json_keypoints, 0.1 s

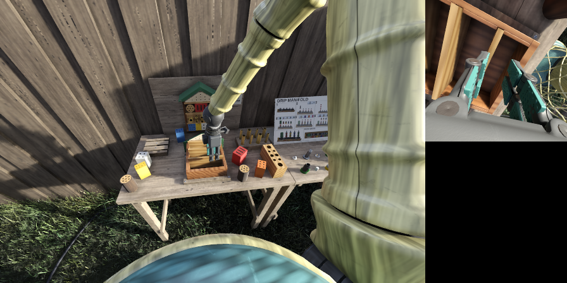R 609 -157 132, 0 1 -100, -100 0 0, 34. Base. Camera 131 -23 669, 72 -20 -67, -27 -96 0
{"arm": {"points": [609.9, -158.1, 251.5, 636.2, -157.0, 131.4, 582.4, -157.2, 131.7]}, "base": [0.0, 0.0, 0.000]}

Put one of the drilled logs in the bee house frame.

{"arm": {"points": [582.5, -198.5, 251.3, 613.4, -192.9, 131.1, 550.1, -202.1, 131.4]}, "base": [0.1, 0.0, 0.000]}
